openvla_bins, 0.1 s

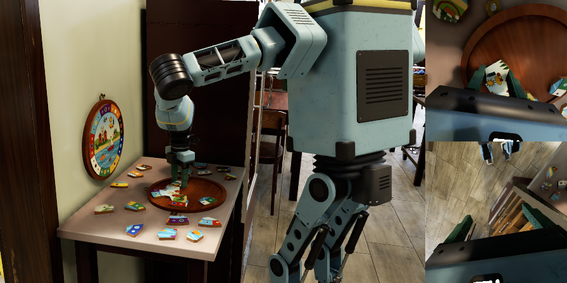R 335 -219 1549, -4 95 30, -85 13 -52, 110. L -117 142 1364, -4 96 29, 65 25 -72, 46. Base. Camera 569, 4 -95 -30

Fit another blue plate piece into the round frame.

128 128 128 128 128 128 255 128 128 128 128 128 128 101 128 128 128
